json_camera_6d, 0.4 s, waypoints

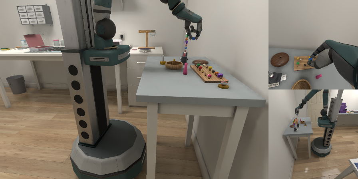R 295 -261 768, 24 78 57, 76 21 -61, 3, tips 16 34 124, 16 60 125, 7 44 67. Base. Camera 1033, -3 -92 -39
{"arm": {"position": [0.295, -0.261, 0.768], "rotation": [0.598, -0.585, 0.548, 0.764, 0.210, -0.610], "gripper": 0.003, "thumb": [0.016, 0.034, 0.124], "index": [0.016, 0.060, 0.125], "middle": [0.007, 0.044, 0.067]}, "base": [0.000, 0.000, 0.000]}

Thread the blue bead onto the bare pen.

{"arm": {"position": [0.278, -0.320, 0.834], "rotation": [0.468, -0.616, 0.634, 0.862, 0.161, -0.481], "gripper": 0.000, "thumb": [0.016, 0.039, 0.123], "index": [0.016, 0.054, 0.124], "middle": [0.006, 0.044, 0.066]}, "base": [0.000, 0.000, 0.000]}
